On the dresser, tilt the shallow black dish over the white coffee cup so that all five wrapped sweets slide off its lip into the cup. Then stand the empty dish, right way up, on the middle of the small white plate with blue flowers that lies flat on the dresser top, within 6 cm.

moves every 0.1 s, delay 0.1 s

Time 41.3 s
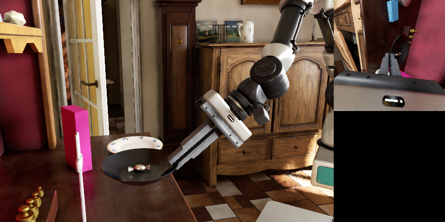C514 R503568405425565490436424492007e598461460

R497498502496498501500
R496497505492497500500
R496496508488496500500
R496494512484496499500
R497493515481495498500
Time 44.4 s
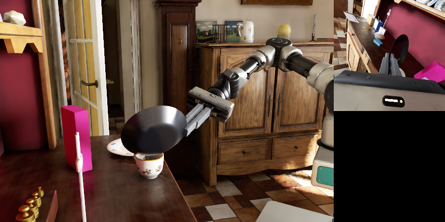C514 R509557431445527421418469547007e609516548

R498497507490500497500
R498497506491500498500
R499496506491500498500
R498496506491500498500
R498496506491500498500
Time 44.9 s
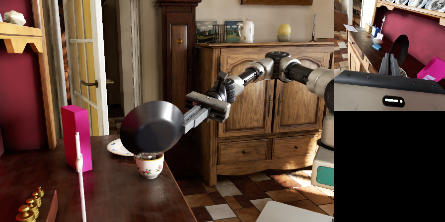C514 R508556434445519418417480551007e611528552

R498497506491500498500
R499498506491500498500
R499498505492500498500
R498498505492500499500
R499498504494500499500
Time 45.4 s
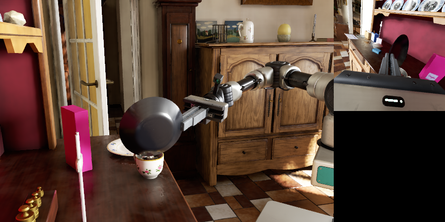C514 R508555436446511417416489553007e612537553

R499498503495500500500
R500498502497500500500
hold
hold
hold
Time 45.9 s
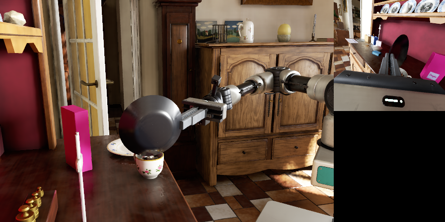C514 R507555438446507416416494554007e613541554

R500499498502500501500
R501498497504500502500
R502497493509500503500
R503497491512500505500
R504496489517500506500
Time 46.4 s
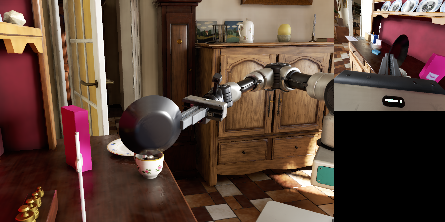C514 R508555437446511417416489553007e612538553

R503495490520500507500
R502494496522501507500
R499495504523502507500
R495495517523503506500
R492496527524503505500
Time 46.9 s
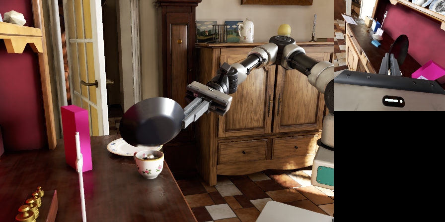C514 R508553435442532425419465547007e612506545

R490497534524504505500
R488499537524505505500
R488503539523505505500
R487508540523505505500
R488515541523505505500
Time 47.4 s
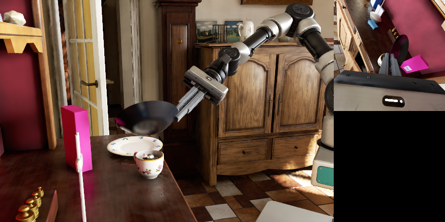C514 R504553449437550441424447537007e618485534

R487520541524505505500
R488523541524505505500
R487524541524505505500
R487524542524505505500
R487524543523505505500
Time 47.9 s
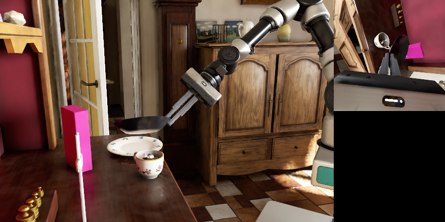C514 R499562465429561464430432522007e618471519

R487524546522505504500
R486525549521505504500
R486524549519504504500
R487523545516503503500e475500482
R490518537512502503500e480502488
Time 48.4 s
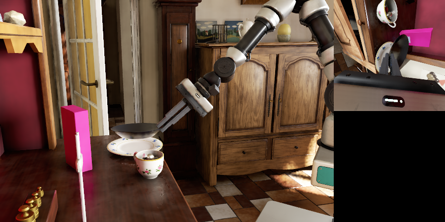C514 R492573486424564489435424503007e608466505

R493513527508502502500e485502493
R496507515e492502498
Re496501500
hold
hold
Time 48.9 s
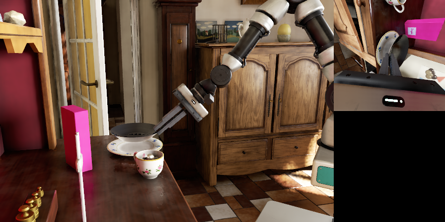C514 R490577493423564495436423499007e604467503

hold
R500503500
R500507500501500501500
R499513500e491507506
R499516500e489510508
R499518499e489511509
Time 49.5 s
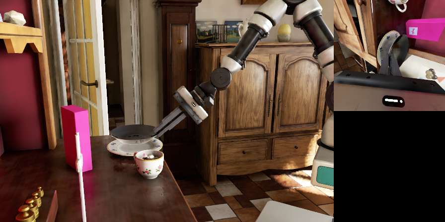C514 R490579493423564496436423498007e603467504

R500516500e490510508
R500513500e492508506
R500508500e495505505
hold
hold
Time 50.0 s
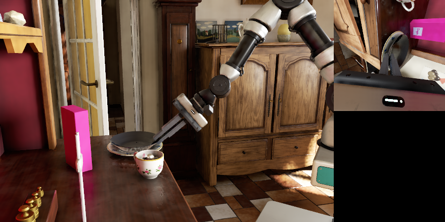C514 R490585493423564496436423498007e599471506

hold
R500499500500500501507
R500499500500500500510
R500497500
R501496500500500499505
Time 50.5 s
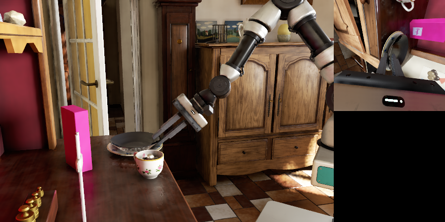C514 R490585493423563496437423498017e599471507

R507490500
R514483500500500500508
R520471501
R523460501500500500515
R523451502
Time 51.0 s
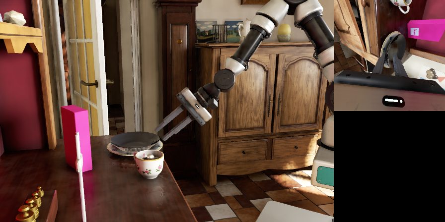C514 R494578493423564496436423498040e604467505

R520447501500500500507
R515453501
R510464500
R505479500
R502490500
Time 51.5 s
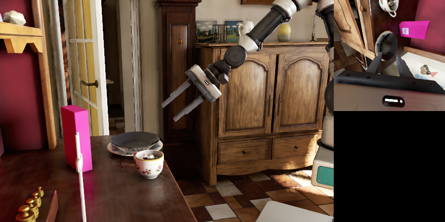C514 R501560493423564496436423499051e623459498

hold
hold
hold
hold
hold
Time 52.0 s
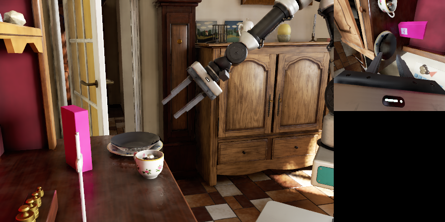C514 R501558493423564496436423498051e625458498

hold
hold
hold
hold
hold
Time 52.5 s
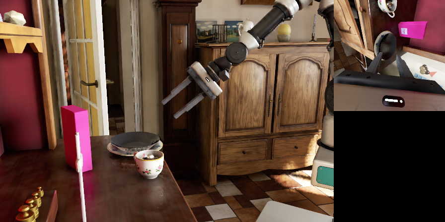C514 R501558493423564496436423498051e625458498

done
